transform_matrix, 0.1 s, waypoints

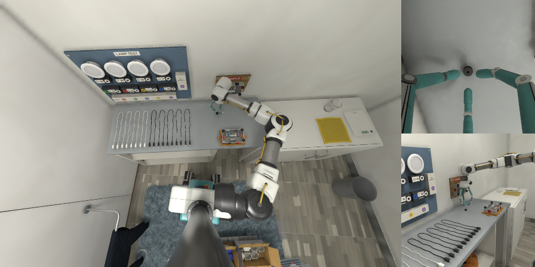R 667 -67 58, 0 1 -100, -86 51 1, 32, tips 0 -22 199, 19 11 200, -19 11 199. Base. Camera 109 7 1042, 34 4 -94, 10 -99 0
matrix: -0.508 -0.861 -0.003 0.667 -0.861 0.508 0.007 -0.067 -0.005 0.006 -1.000 0.058; gripper: 0.032; thumb: 0.000 -0.022 0.199; index: 0.019 0.011 0.200; middle: -0.019 0.011 0.199
base: 0.000 0.000 0.000

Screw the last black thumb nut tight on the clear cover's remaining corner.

matrix: -0.514 -0.858 0.002 0.668 -0.857 0.514 0.007 -0.069 -0.008 0.002 -1.000 0.028; gripper: 0.031
